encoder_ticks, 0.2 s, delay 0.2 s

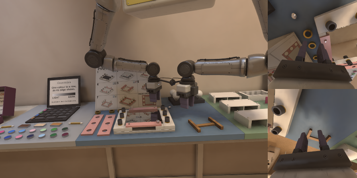R joints 2 26 -79 114 7 -89 18, 119 -49 85, 0 0 -100, 89 -46 0, 33. L joints 12 37 -76 113 21 -79 -24, 206 135 76, 0 0 -100, -99 15 0, 33. Torso joints 647. Base. Camera -643 -123 361, 88 40 -24, 40 -92 -8
2075,2340,1147,3343,2130,1036,2249,33,2183,2471,1181,3333,2282,1144,1772,33,647,0,0,2048

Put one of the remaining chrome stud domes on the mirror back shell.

2092,2401,1238,3348,2199,1069,2298,33,2197,2341,1240,3220,2288,1105,1878,33,647,0,0,2048
